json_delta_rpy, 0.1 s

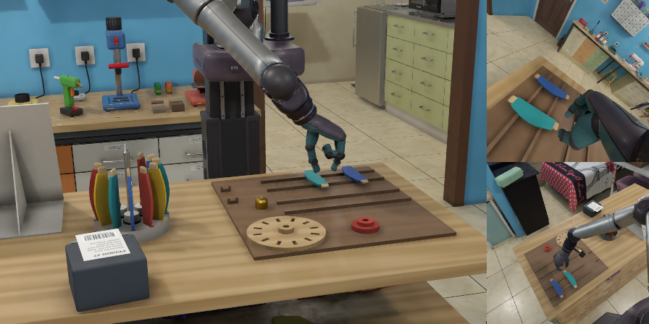R 537 98 69, -3 0 -100, -1 100 0, 14, tips 15 26 124, 15 68 126, 6 44 74, -10 40 66, -21 39 59. Base. Camera 1966 -395 561, -93 20 -30, 21 98 -3

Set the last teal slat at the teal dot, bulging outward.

{"arm": {"position": {"x": -0.7, "y": -0.1, "z": -13.6}, "grip": 0.14}}
